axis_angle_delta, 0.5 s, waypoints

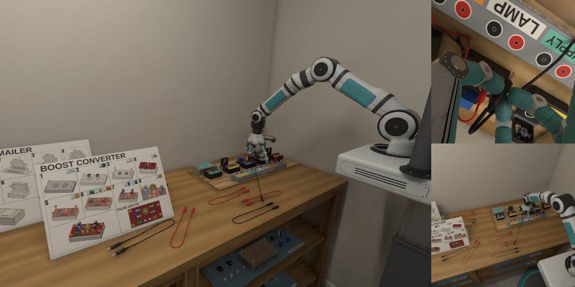R 709 45 116, 12 -14 -98, 43 90 -8, 10, tips 0 -12 132, 101 -33 138, 8 10 132, -8 11 132, -101 -33 138. Base. Camera -198 1065 570, 75 -59 -28, -61 -79 4

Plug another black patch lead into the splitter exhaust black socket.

position: -0.1 -2.3 0.2; rotation: -0.02 -0.51 -0.86 0.9; gripper: 0.7; thumb: 0.0 0.2 -0.1; index: 0.0 0.0 0.0; middle: 0.0 0.0 0.0; ring: 0.1 -0.2 -0.1; little: 0.0 0.0 0.0
base: 0.0 0.0 0.0
